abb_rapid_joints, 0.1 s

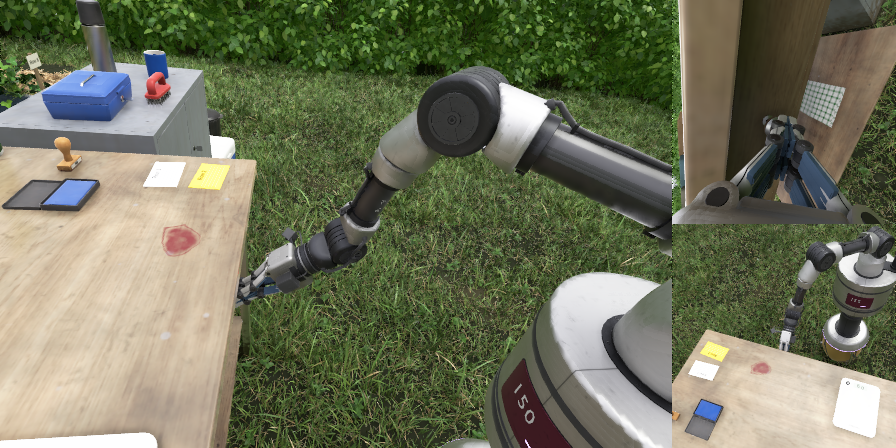R joints 41 74 87 126 41 -71, 607 -323 45, 81 0 -58, -58 0 -81, 0. Torso joints 86. Camera 521 200 626, -15 -79 -59, -99 10 11
MoveAbsJ [41.2,74.3,86.8,125.7,41.3,-70.7], vmax, fine, tool0;
g_MoveTo 0.0;
Set_torso [85.8];

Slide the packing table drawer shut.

MoveAbsJ [40.2,75.2,84.4,126.1,40.6,-69.9], vmax, fine, tool0;
